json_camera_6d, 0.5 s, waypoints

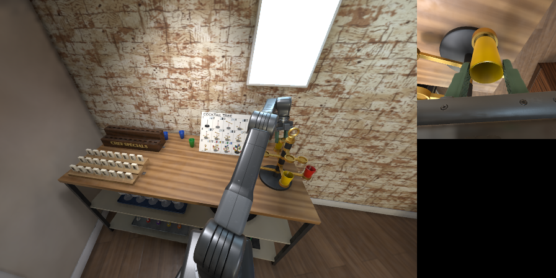R 450 10 867, 6 95 30, 98 -12 16, 46. Base. Head 9 36. Camera 1487, 0 -81 -58
{"arm": {"position": [0.450, 0.010, 0.867], "rotation": [-0.191, -0.287, 0.939, 0.980, -0.116, 0.164], "gripper": 0.046}, "base": [0.000, 0.000, 0.000], "head": [0.149, 0.620]}

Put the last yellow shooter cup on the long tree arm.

{"arm": {"position": [0.450, 0.013, 0.867], "rotation": [-0.191, -0.287, 0.939, 0.980, -0.116, 0.164], "gripper": 0.041}, "base": [0.000, 0.000, 0.000], "head": [0.149, 0.620]}
